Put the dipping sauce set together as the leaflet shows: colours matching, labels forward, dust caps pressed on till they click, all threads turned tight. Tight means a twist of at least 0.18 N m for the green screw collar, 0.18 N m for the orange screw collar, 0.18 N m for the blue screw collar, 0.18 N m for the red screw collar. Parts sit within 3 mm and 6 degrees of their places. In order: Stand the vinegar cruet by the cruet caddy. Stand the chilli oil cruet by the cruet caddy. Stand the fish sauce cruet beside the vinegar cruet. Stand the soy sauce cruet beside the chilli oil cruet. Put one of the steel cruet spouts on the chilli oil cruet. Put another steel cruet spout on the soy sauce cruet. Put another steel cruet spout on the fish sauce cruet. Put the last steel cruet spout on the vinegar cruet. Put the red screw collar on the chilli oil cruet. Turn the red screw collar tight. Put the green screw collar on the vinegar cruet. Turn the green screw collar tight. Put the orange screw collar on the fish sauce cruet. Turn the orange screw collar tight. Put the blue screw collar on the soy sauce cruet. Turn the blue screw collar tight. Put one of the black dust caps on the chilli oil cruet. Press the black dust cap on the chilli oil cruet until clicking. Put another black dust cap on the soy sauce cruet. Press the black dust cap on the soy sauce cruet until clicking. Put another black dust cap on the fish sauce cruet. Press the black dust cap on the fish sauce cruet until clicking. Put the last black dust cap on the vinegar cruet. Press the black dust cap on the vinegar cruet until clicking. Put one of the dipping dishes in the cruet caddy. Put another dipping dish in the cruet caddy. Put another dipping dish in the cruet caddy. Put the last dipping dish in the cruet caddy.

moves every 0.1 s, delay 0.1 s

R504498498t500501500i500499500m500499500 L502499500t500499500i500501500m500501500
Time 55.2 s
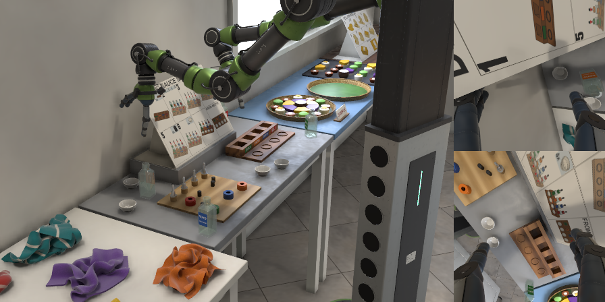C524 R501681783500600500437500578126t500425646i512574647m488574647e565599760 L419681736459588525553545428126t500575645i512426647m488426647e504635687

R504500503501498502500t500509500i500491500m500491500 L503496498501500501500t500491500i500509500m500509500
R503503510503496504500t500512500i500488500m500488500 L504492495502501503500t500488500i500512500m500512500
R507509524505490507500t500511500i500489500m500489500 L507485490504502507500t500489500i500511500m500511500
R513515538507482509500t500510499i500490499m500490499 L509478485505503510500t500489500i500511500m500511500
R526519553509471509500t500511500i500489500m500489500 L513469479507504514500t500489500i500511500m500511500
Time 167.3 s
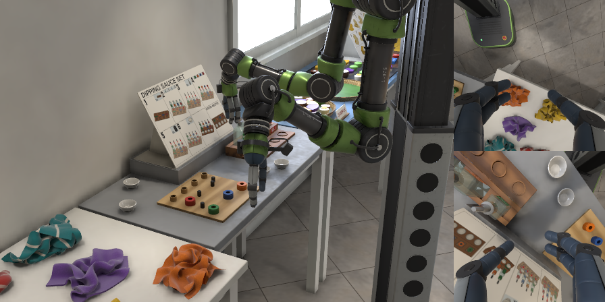C524 R500698770505600494533493406049t500467645i512533646m488532646e582649723 L519665563500600500484500401059t500538645i512462646m488462646e592650607

R470526424500503501500
R470526424500503502500
R470526424
R470526424500502502500
R469525424500502501500
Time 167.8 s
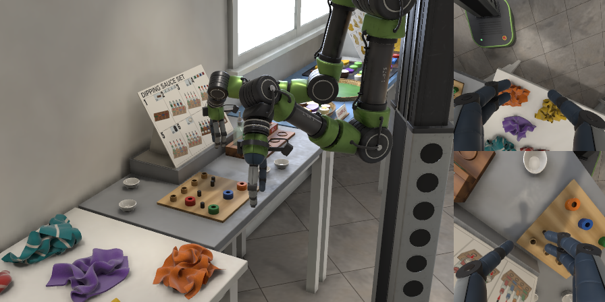C524 R489708741503600495530494405049t500467645i512533646m488532646e579649720 L519665563500600500484500401059t500538645i512462646m488462646e592650607

R469525423500502501500
R469525423500502501500
R470525424500502501500
R471525426500502502500
R473522433500502502500
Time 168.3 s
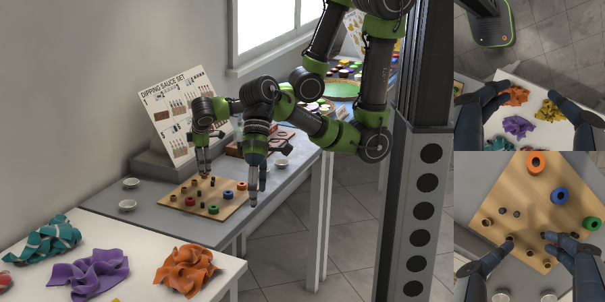C524 R476719709502600496527496404049t500467645i512533646m488532646e565645713 L518665563500600500484500401059t500538645i512462646m488462646e593650607

R477518442500502501500
R483513457
R490508471
R495504485
R499501494500500501500
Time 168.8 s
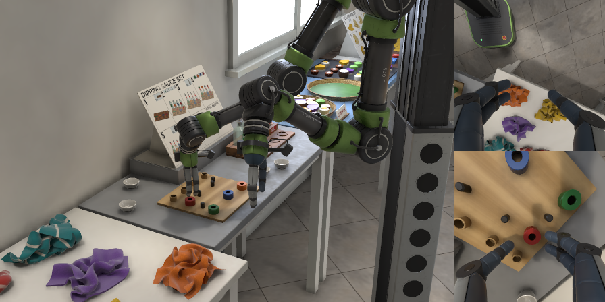C524 R469726689501600497525496403049t500467645i512533646m488532646e548636702 L518665563500600500484500401059t500538645i512462646m488462646e593650607

hold
hold
hold
hold
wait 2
R501499502
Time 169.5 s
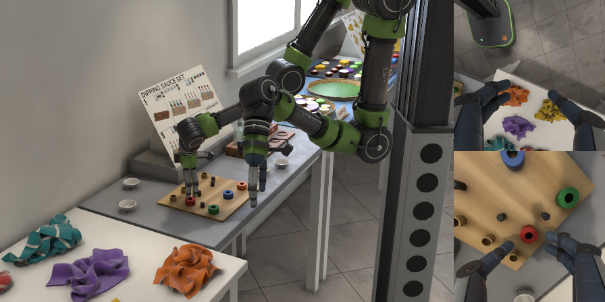C524 R468727688500600497525497403049t500467645i512533646m488532646e547635701 L519665563500600500484500401059t500538645i512462646m488462646e593650607

hold
hold
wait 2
R501504501
R502510501500500499500
R501517501
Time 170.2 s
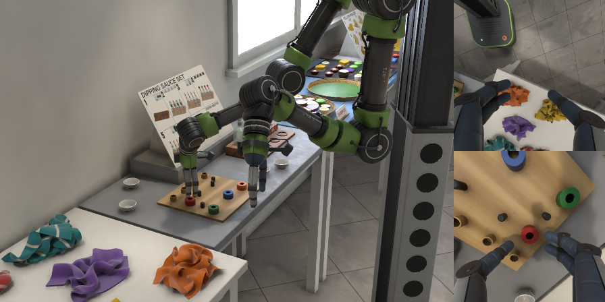C524 R468727688500600497525497403049t500467645i512533646m488532646e546635701 L519665563500600500484500401059t500538645i512462646m488462646e593650607

R501521501
R500521500
R501517500
R502510500
hold
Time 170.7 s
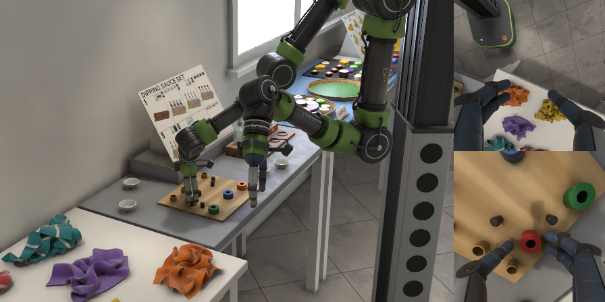C524 R468735688501600497525497403049t500467645i512533646m488532646e538629698 L518665563500600500484500401059t500538645i512462646m488462646e593650607

hold
hold
hold
hold
Rt500504500i500495500m500496500
hold
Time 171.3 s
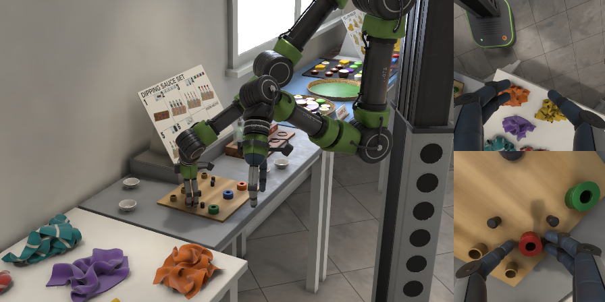C524 R468736688501600497525497403049t500467645i512533646m488532646e537627697 L519665563500600500484500401059t500538645i512462646m488462646e593650608

Rt500505500m500496500
Rt500504500i500495500m500496500
Rt500504500i500495500m500496500
R501498501t500504500m500496500
R501493501t500504500i500495500m500496500
R501486502t500504500i500496500m500496500
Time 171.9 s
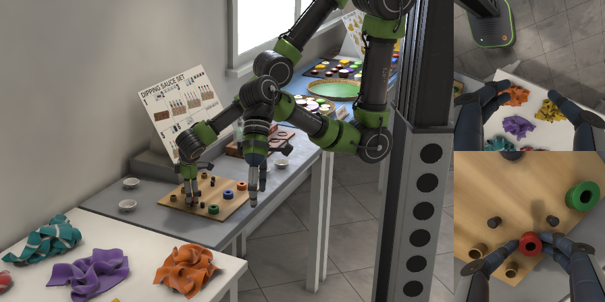C524 R468736688501600497525497403035t500473645i512525646m488525646e537627697 L519665563500600500484500401059t500538645i512462646m488462646e593650607

R504476505t500504500i500495500m500496500
R509468511t500499500i500500501m500496500
R520467526t500502500i500499500m500499500
R531470542t500506498i500496498m500497499
R540472556t500511496i500492497m500495498
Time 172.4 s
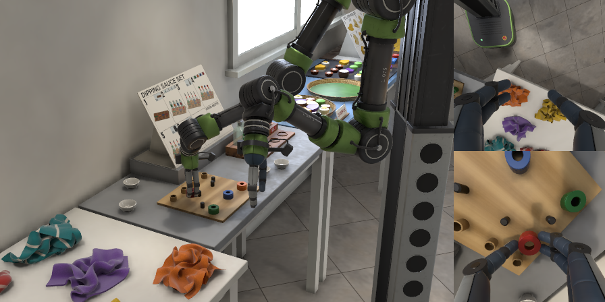C524 R470727691501600497525497403030t500475646i512522647m488522647e549637703 L519665563500600500484500401059t500538645i512462646m488462646e593650607

R546472564t500511496m500493497
R548471568t500510497i500492498m500492498
R549471569500500500500
R549471570
R549472570
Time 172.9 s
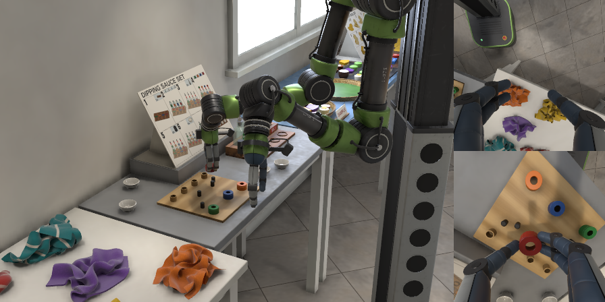C524 R489714719501600496525496403027t500478644i512521646m488522646e580649717 L519665563500600500484500401059t500538645i512462646m488462646e593650607

R547473572
R546474573
R544475574
R542477575
R540478577
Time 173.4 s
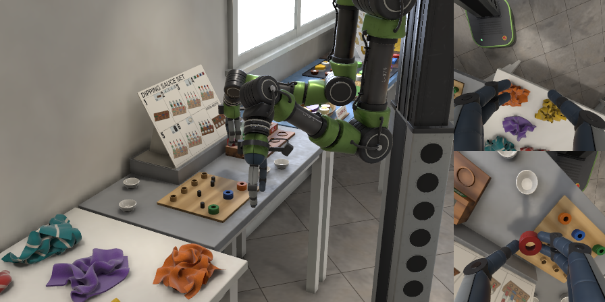C524 R507703749501600495525495403027t500477644i512521646m488522646e596650718 L519665563500600500484500401059t500538645i512462646m488462646e592650607

R538480579
R536481580501501500500
R534483582
R532484583
R530486584
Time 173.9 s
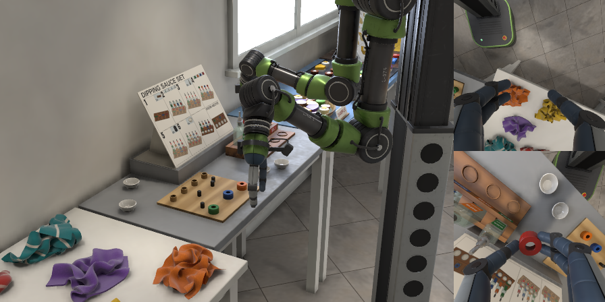C524 R520695782501600495525495403027t500477644i512521646m488522646e594650719 L519665563500600500484500401059t500538645i512462646m488462646e592650607

R528487585
R527488586
R526489587
R525489586
R524489584
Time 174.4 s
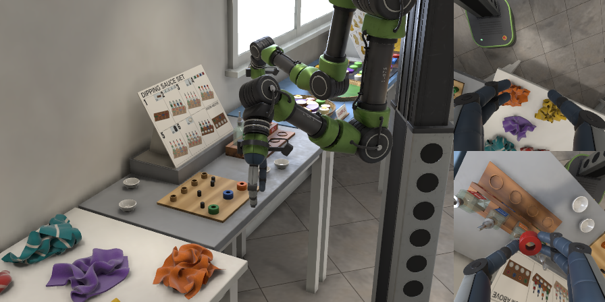C524 R530691817501600495525495403027t500477644i512521646m488522646e583648735 L519665563500600500484500401059t500538645i512462646m488462646e592650607

R523490581
R521494570501501500500
R517499556
R512506535
R506511518
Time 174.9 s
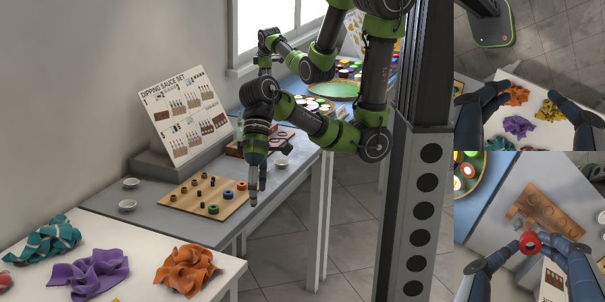C524 R538688845501600495524495403027t500477644i512521646m488522646e578642753 L519665563500600500484500401059t500538645i512462646m488462646e592650607

R503510506
Rt500509498m500491497
hold
hold
hold
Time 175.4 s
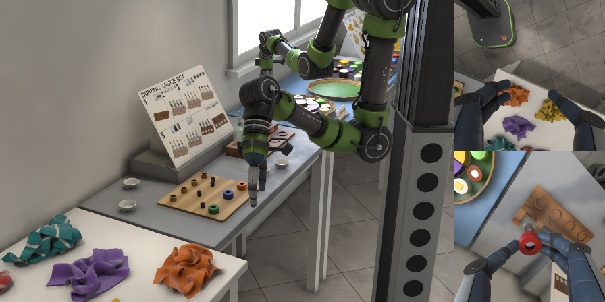C524 R539692850501600496524496403027t500477645i512521646m488521646e577640756 L519665563500600500484500401059t500538645i512462646m488462646e592650607

hold
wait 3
R501498497
hold
hold
hold
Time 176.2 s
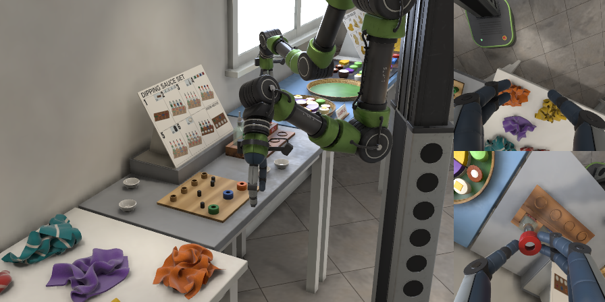C524 R539692849501600496524496403027t500477645i512521646m488521646e577641756 L519665563500600500484500401059t500538645i512462646m488462646e592650607

hold
R501500499
R501502498
R501505498
R501508498
R501515499
R501521499
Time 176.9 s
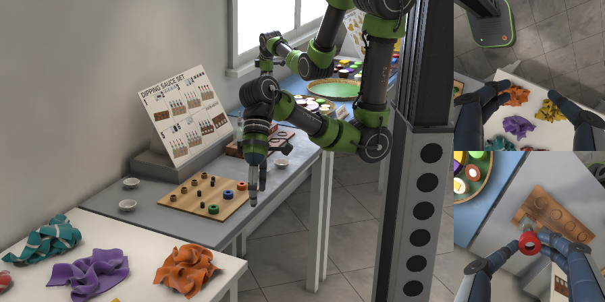C524 R539694849501600496524496403027t500477645i512521646m488521646e578641755 L519665563500600500484500401059t500538645i512462646m488462646e592650607

R501524500
R501523499
R501519499
R501514499
R501510499
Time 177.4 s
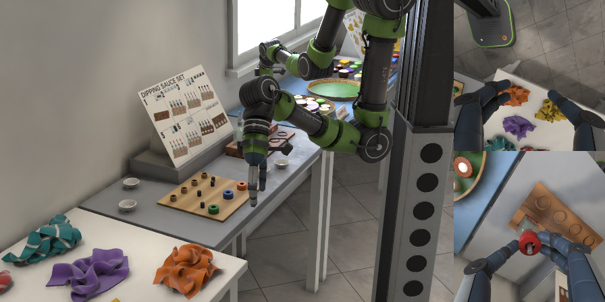C524 R539703849501600496524496403027t500477645i512521646m488521646e577641755 L519665563500600500484500401059t500538645i512462646m488462646e592650607

R501508499
R501508498
hold
hold
hold
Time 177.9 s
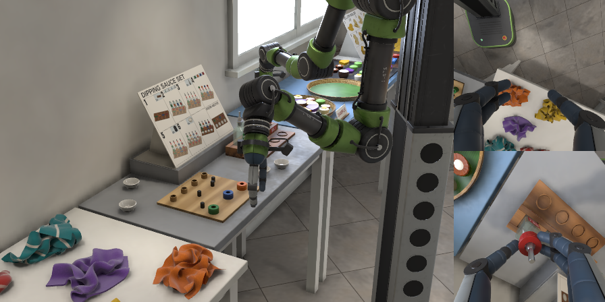C524 R539706849501600496524496403027t500477645i512521646m488521646e577641756 L518665563500600500484500401059t500538645i512462646m488462646e592650607

hold
R502499499500521500500
R502499499500543500500
R502499499500561500500
R502499500501568500500
R501499500501570499500
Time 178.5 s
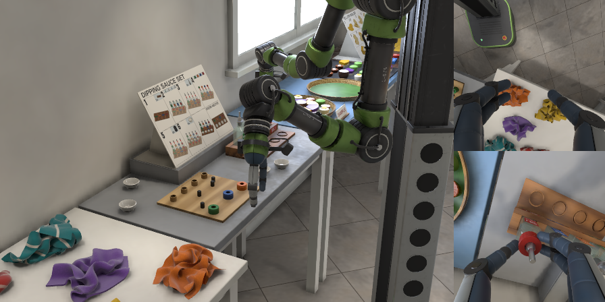C524 R539706849499600495478495403027t500477645i512521646m488521646e574639758 L519665563500600500484500401059t500538645i512462646m488462646e592650607

R501499500501571499500
R501499500501571499500t500510497i500494499
R502499499500571499500
R502499499500571499500
R501499499500569500500
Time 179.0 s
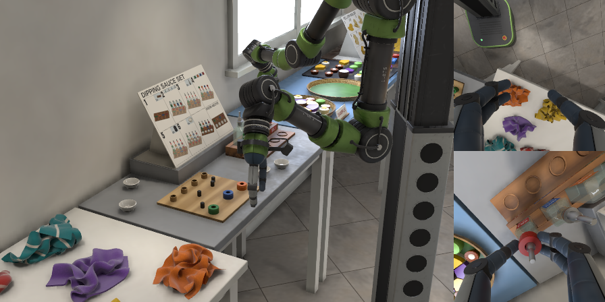C524 R539706849495600499406495467027t500477645i512521647m488521646e565628771 L519665563500600500484500401059t500538645i512462646m488462646e592650607

R502499498500551499500
R502499498499529499500
hold
hold
hold
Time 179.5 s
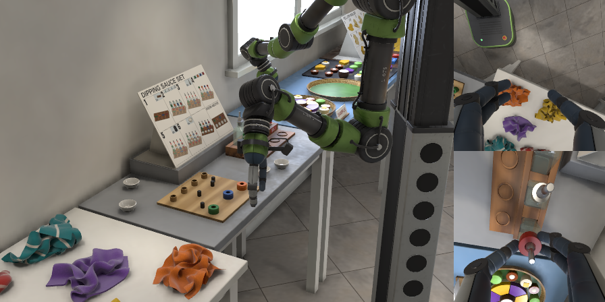C524 R539706849497600501402496521027t500477645i512521647m488521646e562620780 L519665563500600500484500401059t500538645i512462646m488462646e592650607

hold
Rt500506498i500496499m500496499
R501499499500496500500t500501500i500499500m500499500
R501500500500477502500t500499500i500501500m500501500
R501500500500456503500t500497500i500503500m500503500
R502500499500439504500t500496500i500504500m500504500
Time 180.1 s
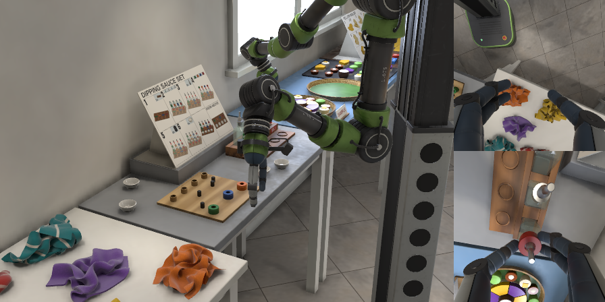C524 R539706849495600500401495509030t500475645i512522647m488522646e563624776 L519665563500600500484500401059t500538645i512462646m488462646e592650607

R502499499500432504500i500504500m500504500
R502498500499429503500m500502500
R501498501499429502500i500503500m500502500
R501499501500429501500
R500499500501429501500t500499500
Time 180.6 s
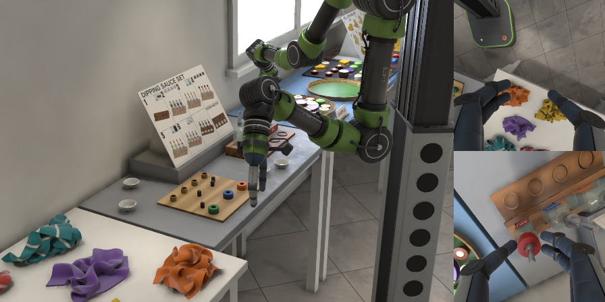C524 R539706849493599492429489430037t500472645i512526647m488526646e570634766 L519665563500600500484500401059t500538645i512462646m488462646e592650607

R501499500501429501500m500501501
R500498500501433500500
R501498501502452500500
R501499500
R501499500501490501500
